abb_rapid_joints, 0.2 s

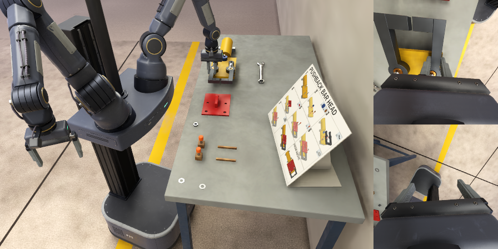R joints 26 -27 -35 126 -29 61 0, 98 -450 1075, 0 0 -100, -76 -65 0, 110. L joints 38 25 -22 120 -4 19 -129, 235 476 882, 0 0 -100, -97 -26 0, 23. Torso joints 592. Base. Camera 750 -823 1712, -36 67 -65, 90 42 -7
T_ROB_R: MoveAbsJ [25.9,-27.1,-35.5,126.0,-28.8,61.1,-0.3], vmax, fine, tool0;
T_ROB_R: g_MoveTo 110.0;
T_ROB_L: MoveAbsJ [38.4,25.2,-22.5,119.9,-3.8,19.5,-129.3], vmax, fine, tool0;
T_ROB_L: g_MoveTo 22.7;
Set_torso [591.5];
Set_base [0.0,0.0,0.0];

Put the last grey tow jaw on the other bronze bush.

T_ROB_L: MoveAbsJ [38.6,25.3,-22.3,119.8,-3.8,19.4,-129.4], vmax, fine, tool0;
T_ROB_L: g_MoveTo 39.7;
